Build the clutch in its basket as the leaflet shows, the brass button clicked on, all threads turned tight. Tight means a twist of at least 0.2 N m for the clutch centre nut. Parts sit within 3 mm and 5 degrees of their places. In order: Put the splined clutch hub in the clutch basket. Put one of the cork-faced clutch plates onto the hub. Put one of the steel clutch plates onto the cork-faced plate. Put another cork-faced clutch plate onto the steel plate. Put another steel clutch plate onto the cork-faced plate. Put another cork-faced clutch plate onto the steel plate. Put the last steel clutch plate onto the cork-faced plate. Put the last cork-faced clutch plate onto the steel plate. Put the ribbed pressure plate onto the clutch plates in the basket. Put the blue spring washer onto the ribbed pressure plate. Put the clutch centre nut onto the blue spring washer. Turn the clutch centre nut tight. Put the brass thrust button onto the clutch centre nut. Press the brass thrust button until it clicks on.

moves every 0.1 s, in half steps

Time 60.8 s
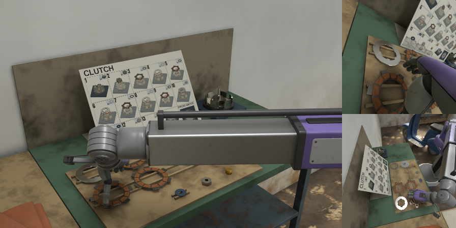C526 R458654448500600500498500600093t515476615i521618610m504619614r488619611l471615588e488602420

hold
R502506500
R500516500
R500522500
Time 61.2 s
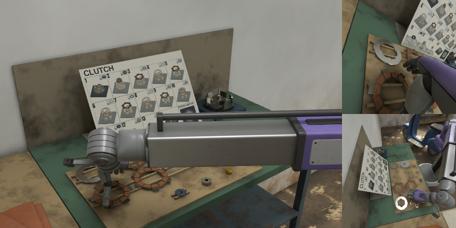C526 R458656448500600500498500600093t515476615i521618610m504619614r488619611l471615588e488603420

R500522500
R502520500
R504520500
hold
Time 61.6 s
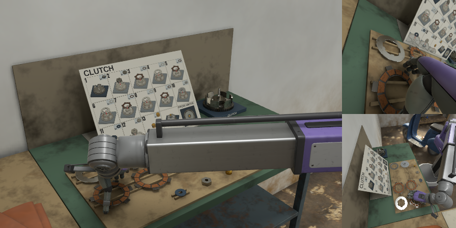C526 R458660448500600500498500600093t515476615i521618610m504619614r488619611l471615588e487607420

hold
hold
R500498502t500502500i500498501m500498501r500497502l501498502
Rt500505502i500495504m500495504r500494504l501495504
Rt500505502i500492505l501495504
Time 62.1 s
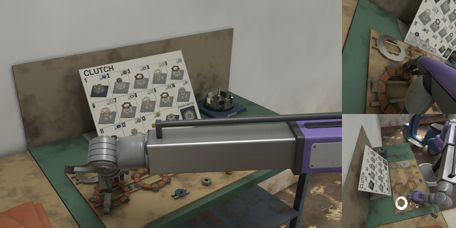C526 R458660448500600500498500600093t514479616i521615612m504616617r488615614l472611591e487608421

Rt501504502i500495503m500495503r500495503l500496504
Ri500495503m500494503r500495503l500495504
Rt500501500i500501500m500498500r500495503l500495504
Rt500503501i500499500m500498500
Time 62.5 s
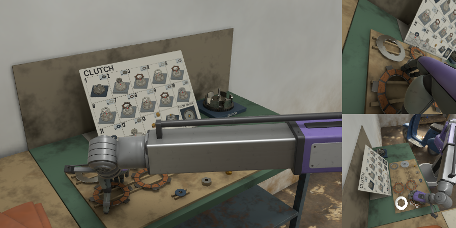C526 R458660448500600500498500600093t515481617i521610615m504614618r488609617l472605596e487608421

Rt500507502i500498500m500498500
Rt500506502m500497501
Rt499506502i500496502m500494503r500497501l500498502
R502498500m500493503
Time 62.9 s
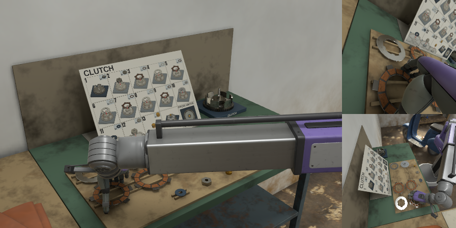C526 R458660448500600499498501600093t515484618i521607616m504615618r488607618l472603597e487608421

Ri500497502m501492503r499497501
Rt499506502m501491503l500498501
Ri500498501r500498501
Ri501504499r499504498l498501499
Rt498504501i503504499l498503498
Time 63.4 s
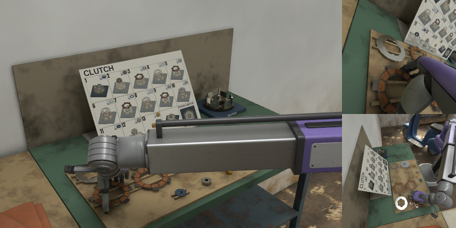C526 R458660448500600499498501600093t516485619i522607617m504615619r487607618l471602598e487608420

Ri503504499
Ri502504498r499504498l499503498
Ri500504498r500504498l499503498
Ri499504498r500504498l499503498
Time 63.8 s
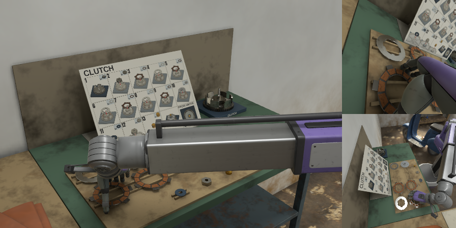C526 R458660448500600499498501600093t515484619i524612615m504615619r486612615l469606595e487608421

Rt499505501i500504498r500504498
hold
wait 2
R502482500t501505502i501511493r499507496l499503498
R502464500t502505501
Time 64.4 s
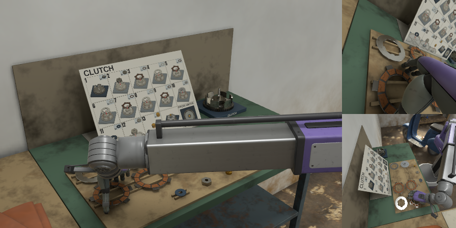C526 R458660448500600500498500600093t515483618i524618612m504614619r486617613l469608594e487607420

R502448500i500510493r499506497
R502446502t502506502i500506495m500494502r500503498
R502460502t502505502r500503499
Rt503505501m501494501r500503499
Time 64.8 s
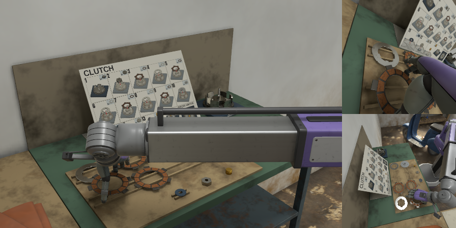C526 R458651448500600500498500600093t519482618i525629604m504613620r485624609l468610593e487599421

R502496500
hold
hold
R513484515
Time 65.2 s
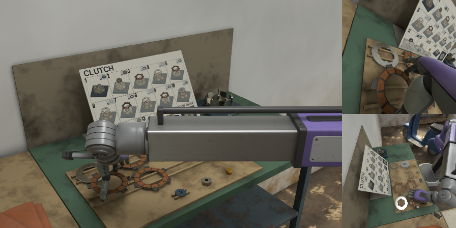C526 R458650448500600500498500600093t521482617i525630603m505613619r485625609l468610593e487599420

R527474532500498500500
R547472554
R561480570500498500500
R571484586500498500500
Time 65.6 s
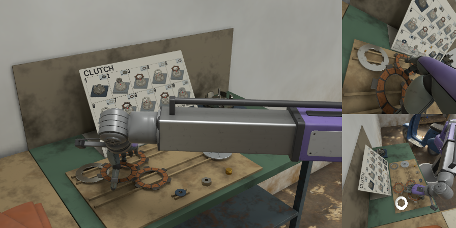C526 R465646457500600499497501600093t521482617i525630603m505613619r485625609l468610593e495596428

R575486591500496500500
R577488593
R577488593500498498500
R577486593502498498500
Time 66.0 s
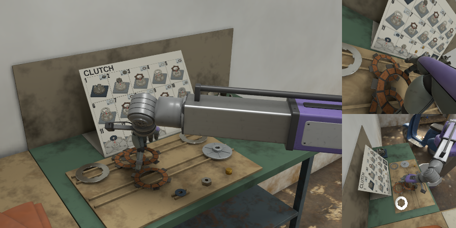C526 R480644475501600499495501600093t521482617i525630603m505613619r485625609l468610593e510594444

R575486593502496498500
R577486593502496498500
R577486593502496498500
R579486593502496498500
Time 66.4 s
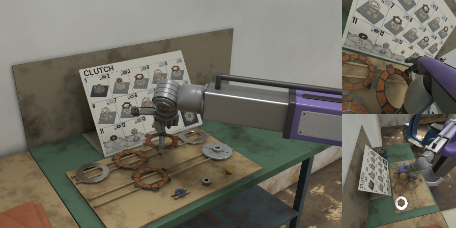C526 R494642493502600499492501600093t521482617i525630603m505613619r485625609l468610593e523592458

R577488591
R577488591500496498500
R577488593
R577486593502496498500
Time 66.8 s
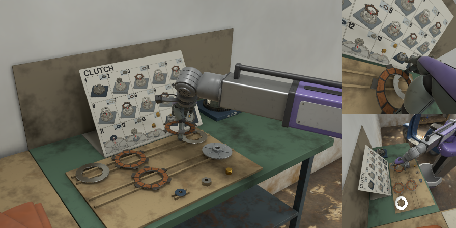C526 R509640511503600499489501599093t521482617i525630603m505613619r485625609l468610593e537590473

R577486591502496500500
R577486593502494500500
R577486593502496498500
R577486591502496498500
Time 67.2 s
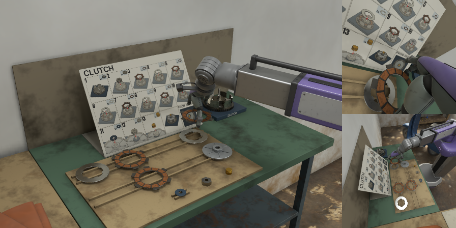C526 R523638529504600500486501599093t521482617i525630603m505613619r485625609l468610593e550589488

R577486591502496498500
R577488591
R576488595502496498500
R570490598
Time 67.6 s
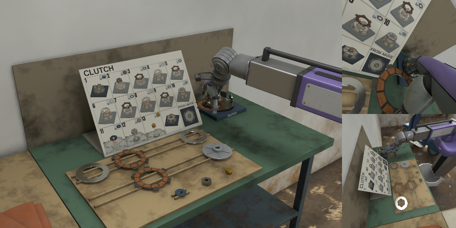C526 R538636547505600500483501599093t521482617i525630603m505613619r485625609l468610593e562587503

R558490605502496498500
R543494608
R531496614502496500500
R524498618
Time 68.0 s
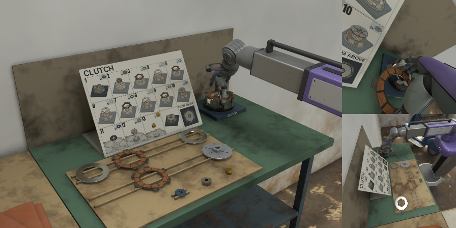C526 R547635568506600500481501598093t521482617i525630603m505613619r485625609l468610593e569586522

R515498615502496500500
R511500611
R510504602502498498500
R508520578
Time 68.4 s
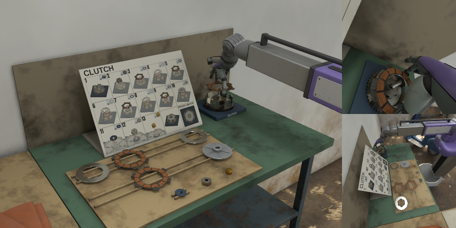C526 R549636590507600501479501598093t521482617i525630603m505613619r485625609l468610593e570586542

R505536552502498500500
R505544526
R503536508
R502524498
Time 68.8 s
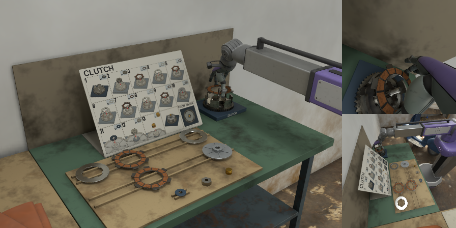C526 R550643597507600501478500598093t521482617i525630603m505613619r485625609l468610593e570593549

hold
hold
hold
hold
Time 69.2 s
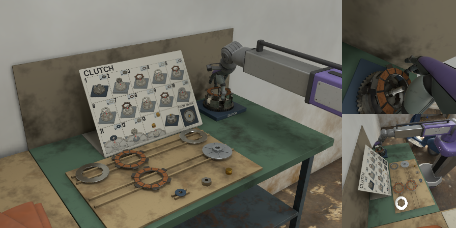C526 R550645597507600502478500598093t521482617i525630603m505613619r485625609l468610593e570594549

hold
R502496498
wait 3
R504504498
R504510498
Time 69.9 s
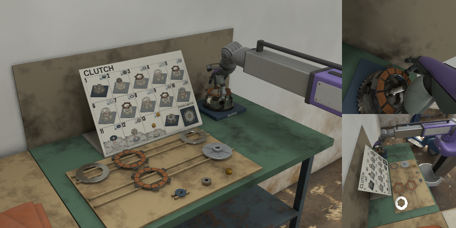C526 R550645597507600502478500598093t521482617i525630603m505613619r485625609l468610593e570594549

R504518498
R502524500
R502530500
R502532500
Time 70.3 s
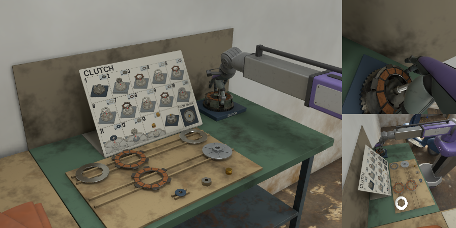C526 R550651597507600502478500598093t521482617i525630603m505613619r485625609l468610593e570599549

R502528498
R502524498
hold
R502502500
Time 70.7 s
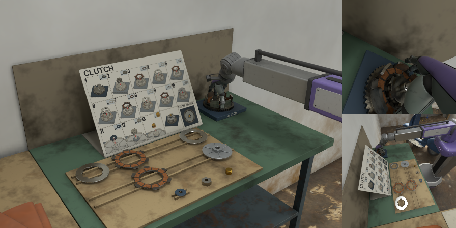C526 R550655597507600502478500598093t521482617i525630603m505613619r485625609l468610593e570603549

hold
hold
Rt500502501m500497501r500501499
Rt500501500m500501500r501500500
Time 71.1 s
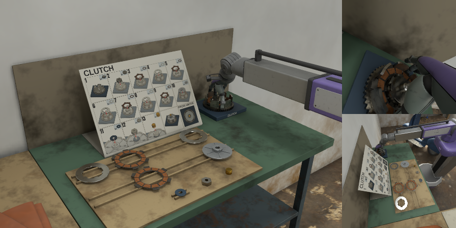C526 R550655597507600502478500598093t521482617i525630603m505613619r485626608l468610593e570603549

Rt500499500r500501500l500501499
Ri500501499m500501499
Rt499498500i500502498r500501499l500502499
Rt500498500i500502498m500501499r500502498l500502498
Rt500495498i500504496m500505496r500504497l500504496
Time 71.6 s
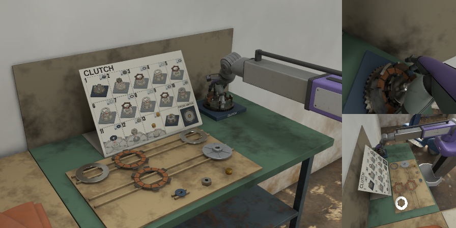C526 R550655597507600502478500598093t521479617i525631602m505615618r485627608l468612591e570603549

Rt498494495i498498500m500508493r501499499l501505495
Rt496495497i497493504r502496501l502504496
Rt497495497i497491506m499503497r502499499
Ri498492505r501498500
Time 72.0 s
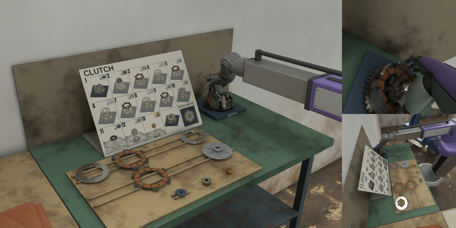C526 R550655597507600502478500598093t516472613i522626604m505622612r487625607l470617586e570603549

Rr500498501l501500500
R504490500t499501500i500497502r500497502
R504476500
R502460498
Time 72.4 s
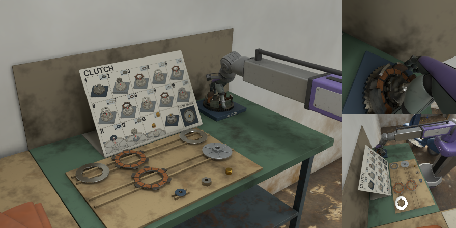C526 R550653597507600502478500598093t516472612i521621608m504622612r487623608l470617586e570602549

R502446498
R502438498
R502432500
R502436500
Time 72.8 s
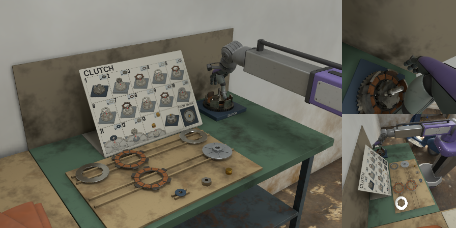C526 R550642597507600502478500598093t515472612i521621608m504622612r487623608l470617586e570592548

R502440500
R504456498
R502476498
hold
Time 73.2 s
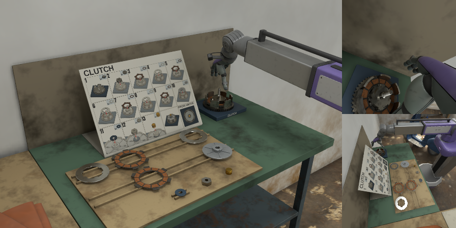C526 R550634597507600502478500598093t515472612i521621608m504622612r487623608l470617586e570585549

R502498500
hold
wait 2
R499496472500498502500t500502502i500496503m500497503r500495503l501497503
R497496444500492502500t500507504i500492506m500493505r500492506l501493506
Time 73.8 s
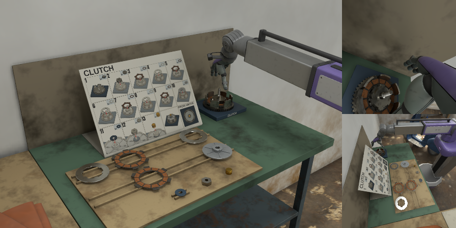C526 R550634596507600502478500598093t515473613i521620608m504622612r487622609l471616587e570585548

R494496416500488502500t500510505i500489507m500490507r500489507l501491508
R495498404500484500500t500510505i500489507m500489507r500489507l501490508
R492498392498480500500i500489506m500489506r500489506l500490507
R489498387498478500500t500504501i500490505m500489504r500489504l500491506
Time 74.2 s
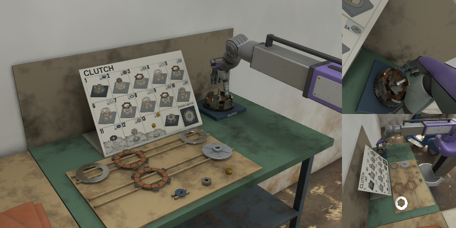C526 R548634578506600503468500595093t515484620i521607617m504609621r487608618l472604597e572585531

R481498385498476502500t500503500i500495502m500495502r500495502l500495503
R469500388498476502500t500505502i500497501m500497501r500496500
R454504398498474502500t500507502m500497500r500498500l500499501
R439506406498472500500t500503502
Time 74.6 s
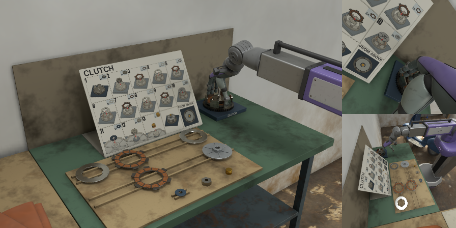C526 R542634557505600503453500588093t515490621i521601620m504602623r487601620l472599600e572586513

R425510413498470500500t500503500
R418510422498470502500t500503500
R412510426496470502500
R413510428496470502500
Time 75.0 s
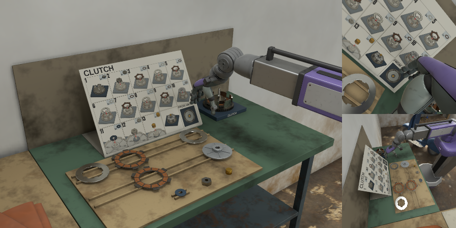C526 R526636541504600503437500577091t515494622i521601620m504600623r487601620l472598600e563588503

R413512428498470502500t500504500i500503499m500499500
R413512428498470504500t500509501i500499500m500497500
R411510428498468504500t499500500i500501500m500500501
R413510428498468502500i500499501m500501500
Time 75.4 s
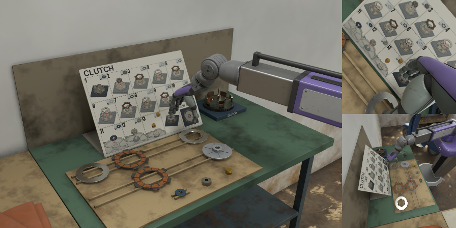C526 R508639527502600503422500563085t515500622i521601620m504599623r487601620l472598600e552590496

R413510428498470502500
R413510428498470502500t500498500i500498501
R413510428498470502500
R413512428498470502500
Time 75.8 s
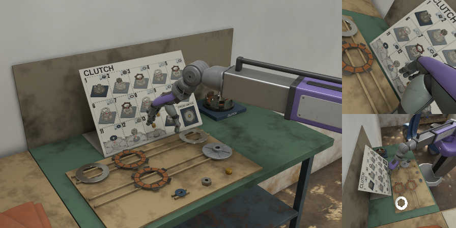C526 R491642513501600503411500545090t515495622i521600620m504600623r487601620l472598600e538592489

R413510430496470504500
R413510430496472504500
R413510430498472502500
R410510426498472502500
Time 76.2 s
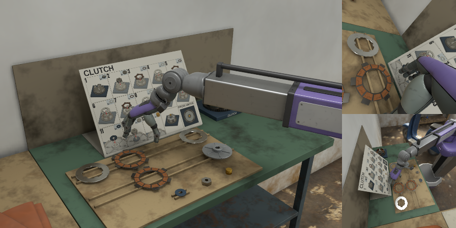C526 R473644499500600501404500527090t515495622i521600620m504600623r487601620l472598600e524594483

R413510428498474502500
R413510430498476502500
R417512432498478502500
R423512435498482502500
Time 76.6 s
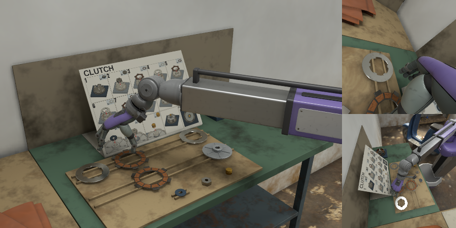C526 R456647485499600501401499511090t515495622i521600620m504600623r487601620l472598600e508596476

R434516442500484502500
R447518449500488502500
R462520459498490502500
R473518466498492502500
